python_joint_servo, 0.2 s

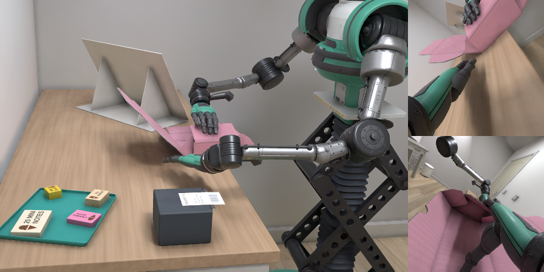R joints 33 29 -45 85 104 -59 -75, 433 14 897, -1 49 -87, -2 87 49, 96, tips 15 -37 104, 21 130 107, 4 131 108, -13 131 104, -31 125 83. L joints 17 32 -7 78 83 -66 -85, 517 258 847, 29 -19 -94, -32 91 -28, 30, tips 56 -104 75, 27 -143 97, 4 -154 102, -17 -144 98, -40 -123 85. Torso joints 334. Base. Camera 652 1472 1403, -13 -94 -31, -99 12 5
right.servo_j([0.573, 0.513, -0.791, 1.492, 1.808, -1.027, -1.314])
right.gripper.move(0.096)
right.move_thumb(0.015, -0.037, 0.104)
right.move_index(0.021, 0.130, 0.107)
right.move_middle(0.004, 0.131, 0.108)
right.move_ring(-0.013, 0.131, 0.104)
right.move_little(-0.031, 0.125, 0.083)
left.servo_j([0.296, 0.563, -0.115, 1.364, 1.447, -1.154, -1.483])
left.gripper.move(0.030)
left.move_thumb(0.056, -0.104, 0.075)
left.move_index(0.027, -0.143, 0.097)
left.move_middle(0.004, -0.154, 0.102)
left.move_ring(-0.017, -0.144, 0.098)
left.move_little(-0.040, -0.123, 0.085)
torso.move(0.334)
base.move(0.000, 0.000, 0.000)

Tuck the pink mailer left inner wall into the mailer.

right.servo_j([0.550, 0.499, -0.780, 1.458, 1.836, -1.032, -1.362])
right.move_thumb(0.017, -0.044, 0.099)
right.move_index(0.021, 0.129, 0.108)
right.move_middle(0.004, 0.126, 0.110)
right.move_ring(-0.013, 0.130, 0.104)
left.servo_j([0.469, 0.491, -0.179, 1.152, 1.417, -1.148, -1.550])
left.move_thumb(0.055, -0.104, 0.075)
left.move_ring(-0.018, -0.145, 0.097)
